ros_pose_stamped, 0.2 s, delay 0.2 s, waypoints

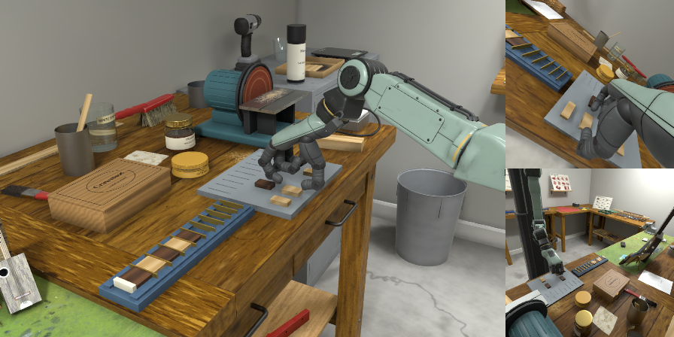R 586 -116 27, 1 0 -100, 100 6 1, 25, tips 23 25 129, 23 87 131, 8 52 89, -13 48 79. Base. Camera 151 649 463, 52 -75 -41, -83 -56 -2
pose: {position: {x: 0.5856, y: -0.1161, z: 0.0270}, orientation: {x: 0.686, y: 0.727, z: 0.004, w: 0.001}}
gripper: {position: 0.0248}
thumb: {thumb_x: 0.0225, thumb_y: 0.0254, thumb_z: 0.1289}
index: {index_x: 0.0228, index_y: 0.0866, index_z: 0.1305}
middle: {middle_x: 0.0082, middle_y: 0.0522, middle_z: 0.0894}
ring: {ring_x: -0.0133, ring_y: 0.0482, ring_z: 0.0792}
base: {forward: 0.0000, left: 0.0000, turn_left: 0.000}

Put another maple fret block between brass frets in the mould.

pose: {position: {x: 0.5856, y: -0.1162, z: 0.0219}, orientation: {x: 0.687, y: 0.726, z: 0.006, w: -0.001}}
gripper: {position: 0.0253}
thumb: {thumb_x: 0.0226, thumb_y: 0.0252, thumb_z: 0.1289}
middle: {middle_x: 0.0082, middle_y: 0.0521, middle_z: 0.0890}
ring: {ring_x: -0.0133, ring_y: 0.0482, ring_z: 0.0789}
base: {forward: 0.0004, left: 0.0000, turn_left: 0.001}
